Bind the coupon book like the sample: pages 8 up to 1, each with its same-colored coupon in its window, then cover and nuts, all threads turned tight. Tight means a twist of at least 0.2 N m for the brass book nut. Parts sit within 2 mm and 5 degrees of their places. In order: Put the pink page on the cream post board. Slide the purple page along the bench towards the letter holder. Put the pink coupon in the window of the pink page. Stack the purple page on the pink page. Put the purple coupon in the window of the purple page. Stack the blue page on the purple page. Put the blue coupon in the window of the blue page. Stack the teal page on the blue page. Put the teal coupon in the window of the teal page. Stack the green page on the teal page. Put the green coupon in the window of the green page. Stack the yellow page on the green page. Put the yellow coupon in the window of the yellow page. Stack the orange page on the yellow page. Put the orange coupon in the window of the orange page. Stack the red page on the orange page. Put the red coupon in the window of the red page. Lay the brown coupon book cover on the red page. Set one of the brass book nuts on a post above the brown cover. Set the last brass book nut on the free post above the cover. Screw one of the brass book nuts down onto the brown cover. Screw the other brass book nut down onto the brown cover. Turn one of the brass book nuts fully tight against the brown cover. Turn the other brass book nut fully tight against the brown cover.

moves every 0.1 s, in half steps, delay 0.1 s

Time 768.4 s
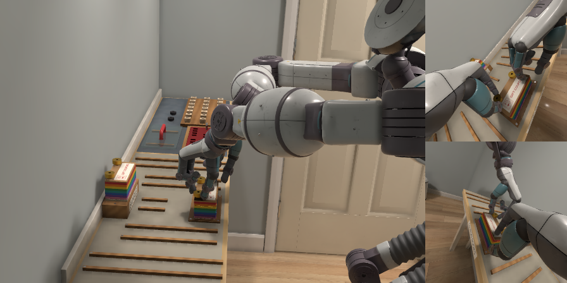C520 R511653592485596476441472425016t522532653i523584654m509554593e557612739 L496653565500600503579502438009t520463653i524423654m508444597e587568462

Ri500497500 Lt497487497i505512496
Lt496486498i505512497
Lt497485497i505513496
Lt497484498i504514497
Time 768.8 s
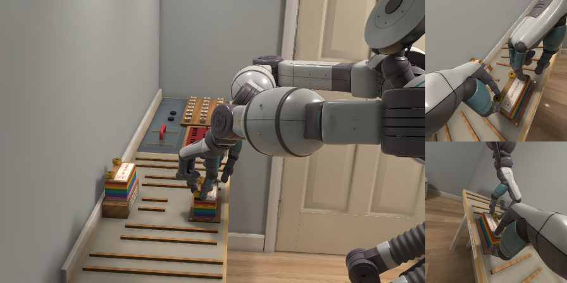C520 R511653592485596476441472425016t522532653i523584655m509554593e557612739 L496653565500600503579502438006t514461653i531425655m508444597e587568462

Lt499484498i503514497
Li501514496
Lt496497500i503503500
Lt496500500i504500500
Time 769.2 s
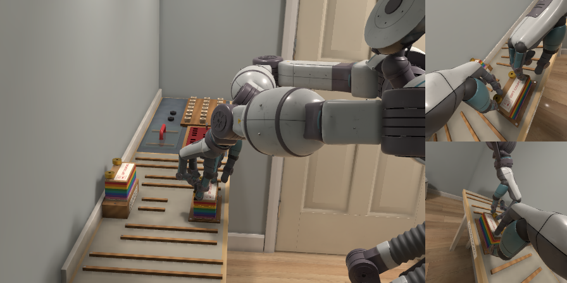C520 R511653592485596476441472425016t522532653i523584655m509554593e557612739 L496653565500600503579502438000t507456653i537429655m508444597e587568462

Lt495502500i504498500
L498502499t499504500i501496500
Lt506508500i495493500
Ri500498500 Lt513509500i488491500
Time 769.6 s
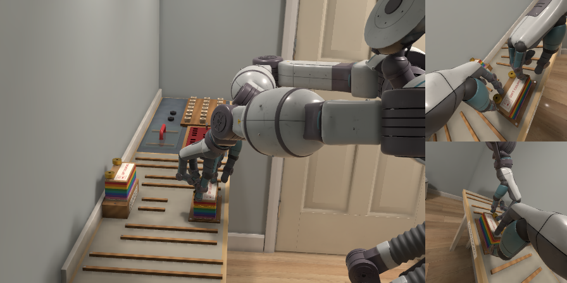C520 R511653592485596476441472425016t522532653i523584655m509554593e557612739 L496653565500600503579502438003t503459653i540427655m508444597e587568462

Lt516508500i485493500
Lt512503499i489498499
Lt507495499i494505499
Lt503489498i499511498
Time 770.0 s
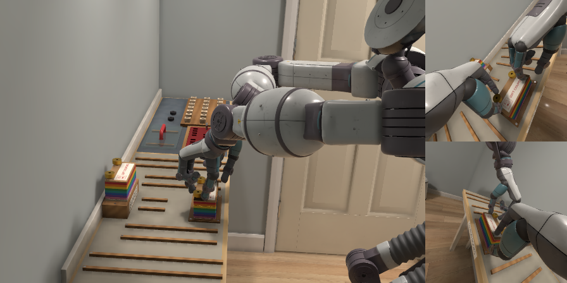C520 R511653592485596476441472425016t522532653i523584655m509554593e557612739 L496653565500600503579502438013t521465652i524421654m508444597e587568462

Lt502487498i501513498
Ri500497500 Lt499489498i502512497
Lt498489498i503512497
Lt497488497i504512496
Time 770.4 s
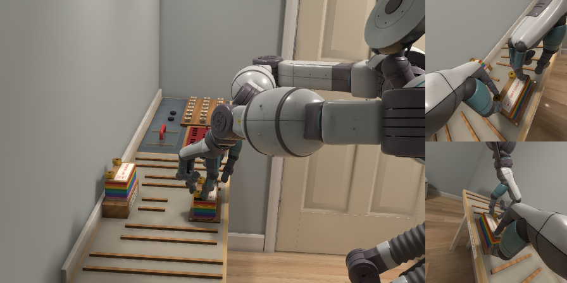C520 R511653592485596476441472425016t522532653i523584655m509554593e557612739 L496653565500600503579502438009t520463653i525423655m508444597e587568462

Lt496487497i505512496
Lt496486497i505513496
Lt496485498i504514497
Lt498484498i503514497
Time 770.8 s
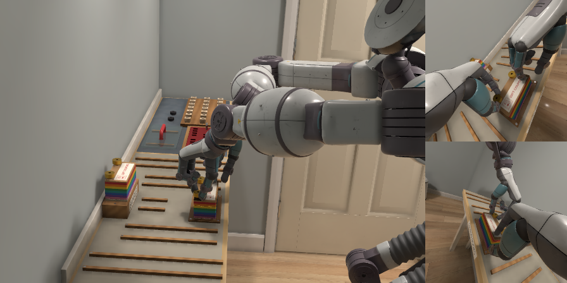C520 R511653592485596475441472425016t522532653i523584655m509554593e557612739 L496653565500600503579502438006t514461653i531425654m508444597e587568462

Lt500485498i502515496
Ri500498499 Lt502486498
Lt496498500i504502499
Lt495501500i504499500
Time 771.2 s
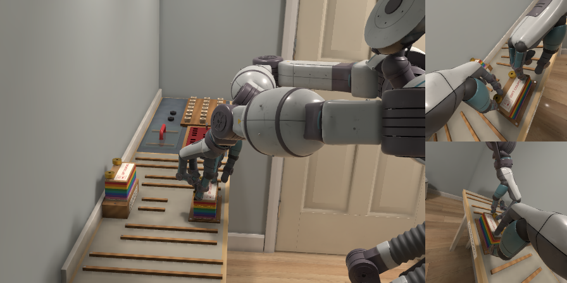C520 R511653592485596476441472425016t522532653i523584655m509554593e557612739 L496653565500600503579502438000t507455653i538430654m508444597e587568462

Lt497503500i503497500
Lt502507500i497494500
Lt510510500i490491500
Lt515509500i485491500
